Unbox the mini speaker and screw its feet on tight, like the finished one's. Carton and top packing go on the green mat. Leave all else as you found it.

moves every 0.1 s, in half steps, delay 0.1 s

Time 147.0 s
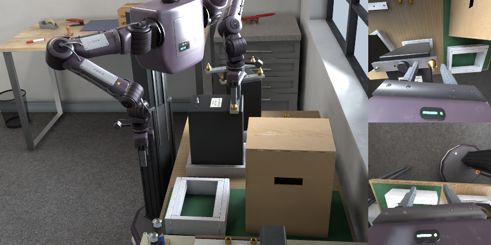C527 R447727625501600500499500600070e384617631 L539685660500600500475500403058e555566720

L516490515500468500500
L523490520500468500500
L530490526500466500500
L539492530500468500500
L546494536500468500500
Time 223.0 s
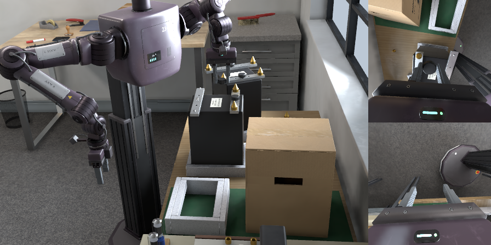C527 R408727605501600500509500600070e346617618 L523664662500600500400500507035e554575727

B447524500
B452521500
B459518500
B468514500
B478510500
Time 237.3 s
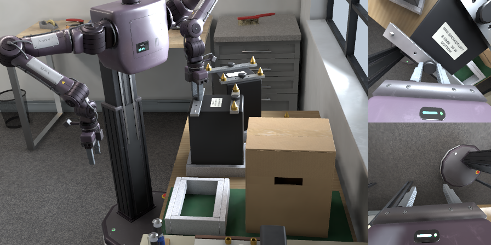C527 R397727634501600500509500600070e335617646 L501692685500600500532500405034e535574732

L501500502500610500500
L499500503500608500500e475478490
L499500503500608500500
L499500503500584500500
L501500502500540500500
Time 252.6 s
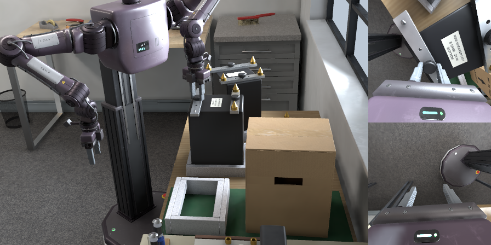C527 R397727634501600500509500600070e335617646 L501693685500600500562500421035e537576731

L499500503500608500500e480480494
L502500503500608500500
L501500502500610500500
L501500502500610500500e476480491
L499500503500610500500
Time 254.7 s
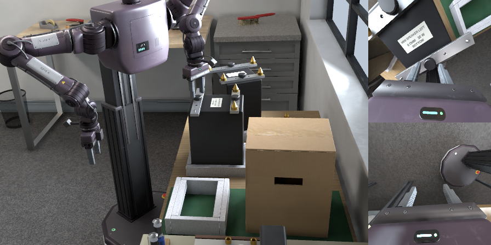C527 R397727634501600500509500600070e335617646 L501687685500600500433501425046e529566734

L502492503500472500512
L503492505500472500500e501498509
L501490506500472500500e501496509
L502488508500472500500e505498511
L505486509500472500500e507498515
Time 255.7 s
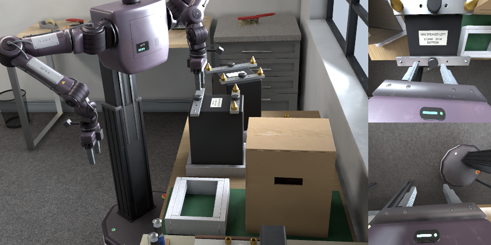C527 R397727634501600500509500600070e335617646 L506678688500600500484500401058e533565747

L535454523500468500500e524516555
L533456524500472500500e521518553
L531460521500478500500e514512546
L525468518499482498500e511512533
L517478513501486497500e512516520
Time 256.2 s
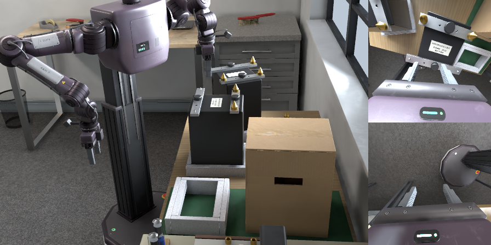C527 R397727634501600500509500600070e335616646 L515666693500600500510500401058e538569762

L511486510502492499500e509512511
L506492506500496500500
L505496504
hold
hold
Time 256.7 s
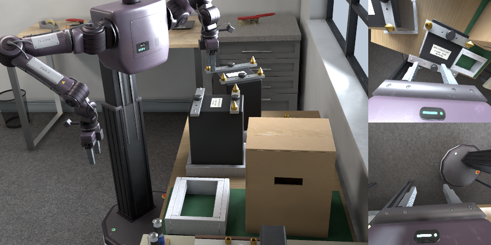C527 R397727634501600500509500600070e335617646 L517664695500600500516500401058e539571764

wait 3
L499502503
hold
L500500504
hold
hold
B500500499
B502503491
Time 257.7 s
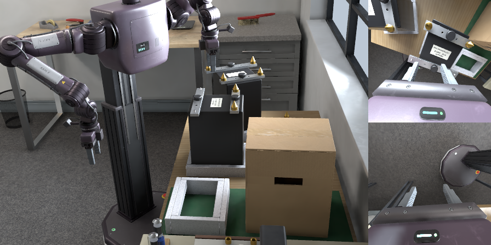C527 R397727634501600500509500600070e335617646 L517664695500600500516500401058e539571763

B507508477
B512513461
B517517447
B520519438
B521520433
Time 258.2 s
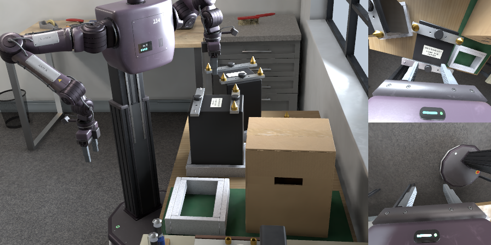C527 R392727640501600500525500597070e333617662 L521664681500600500500500400058e553571746

B521520433
B519519438
B516517446
L499498504500500500500 B513513458
B508508473
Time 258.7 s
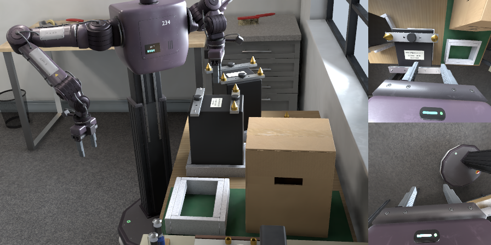C527 R387727650501600500546500589070e334617685 L521664662500600500478500402058e567571717

B503503489
hold
hold
hold
hold
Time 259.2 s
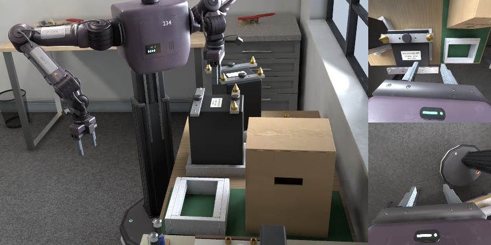C527 R386727651501600500547500588070e334617687 L520664660500600500476500403058e568571715

hold
hold
hold
hold
L521516505500488500492
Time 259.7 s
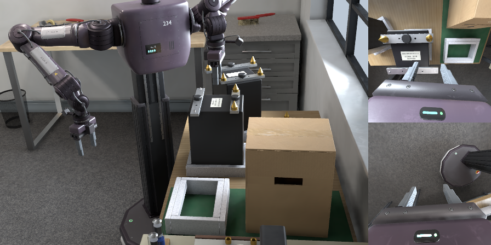C527 R386727651501600500547500588070e334617687 L521664660500600500476500403058e568571715

L545536505500474500500
L561546504499468502500
L568548504499468502500e540548519
L574550506497468500500e543558523
L575552505497466500500
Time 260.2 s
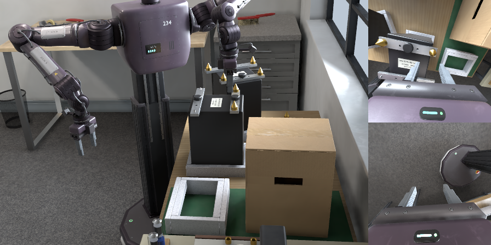C527 R387727651501600500547500588070e334617686 L537676661499600499504499400050e578583719

L576554503497466500500
L574556504497466500500e531560529
L570558506497466500500e527562527
L563558508498466499500e523560524
L556556508500468500500
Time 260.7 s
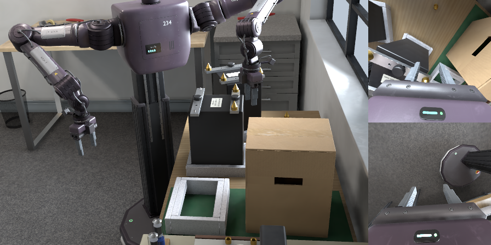C527 R387727651501600500547500588070e334617687 L557692661499600497537498407050e585599727

L550554509501468498500e510540507
L546550508501466498500e508536506
L540550509503466500500e508536506
L539548508501466498500e507536505
L539548508500466500500
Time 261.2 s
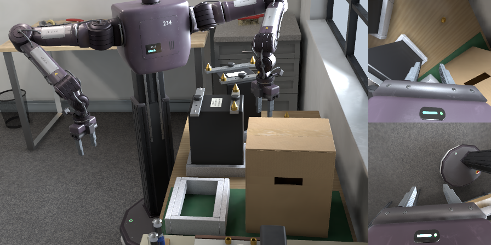C527 R387727651501600500547500588070e334617687 L569707663500600499564499423050e588609729

L536546508500466500500e504528505
L536546508501468498500e503528500
L533546509500468500500e501530498
L533544509500466500500e501526498
L533544509500466500500
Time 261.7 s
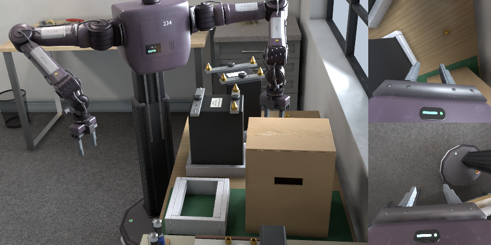C527 R387727651501600500547500588070e334617687 L579720665500600500585500448050e588617730

L534544507498466499500
L533544509498468499500
L531542508500468500500
L531542508500466500500
L533542509500466500500
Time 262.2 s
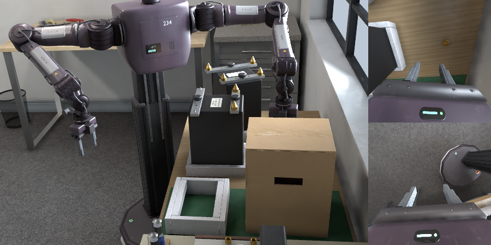C527 R387727651501600500547500588070e334617687 L588733667500600500597500478050e588621728

L533542509500466500500
L531544508498466499500
L531546508498466499500
L535546510500464500500
L534546507500464500500
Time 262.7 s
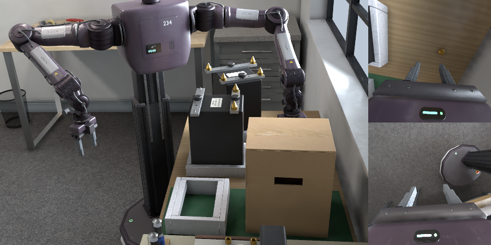C527 R387727651501600500547500588070e334617687 L598746669500600500599500511050e587627724

L534548507498466499500
L529546508498470499500
L524542507500474500500
L517534504500480500500
L510526503498488499500
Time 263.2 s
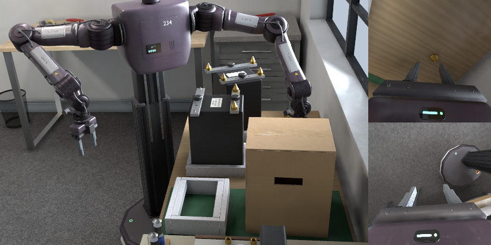C527 R387727651500600500547500588070e334617687 L605758670499600500593500537050e585635719

L505516503498494499500
L502508501
hold
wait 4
L497498500
hold
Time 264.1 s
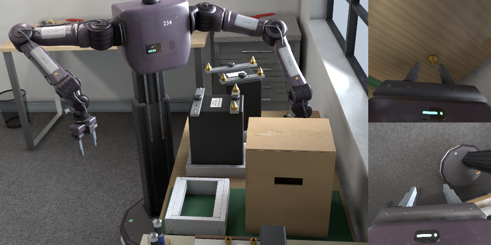C527 R387727651500600500547500588070e334617687 L606761670500600499592500540050e585636718

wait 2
L501506506500500500488
L504514508
L505524511503498500500
L505530511
L503530507
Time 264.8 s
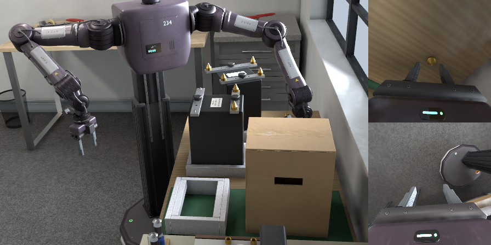C527 R387727651500600500547500588070e334617687 L607765672500600501591500541038e583640716

L502528504
L500522503
L499514504
L498506499
hold
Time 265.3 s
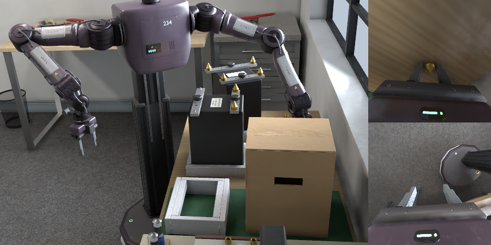C527 R387727651500600500547500588070e334617687 L607771672500600501591500541038e582644714

L499498502
L500498503500500500462
hold
L499498502
hold
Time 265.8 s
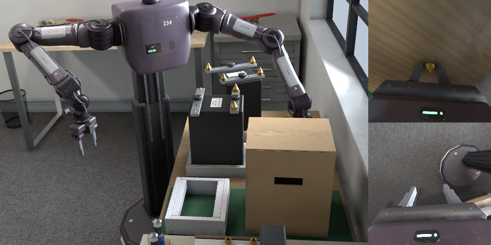C527 R387727651500600500547500588070e334617687 L608771672500600501591500541026e581644713

hold
L499498502
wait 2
L499470502
L494440501500496500500e520452524
L481422499498484499500
L466420500500472500500
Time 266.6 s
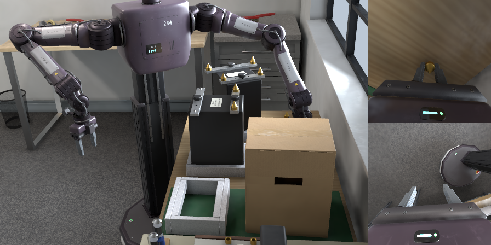C527 R387727651500600500547500588070e334617687 L607763672500600500590500543025e585636719

L460420501499466502500
L461422499499466502500
L460424498500466500500
L458424497502466501500
L460422498502466501500
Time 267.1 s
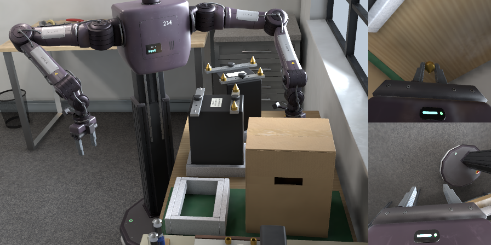C527 R387727651500600500547500588070e334617687 L596741672500600500572500569025e588627732

L458422500500466500500
L455422497500464500500
L455422497500464500500
L454422496499466502500
L452424495499466502500
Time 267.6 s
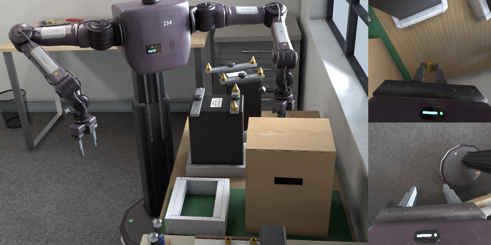C527 R387727651500600500547500588070e334617687 L584720671501600499545500589025e588622740

L451426497499466502500
Re501500496 L449428496498466503500e500482500
L446432493498466503500
L443434494498466503500
Re501500496 L441438492498466503500e500474483
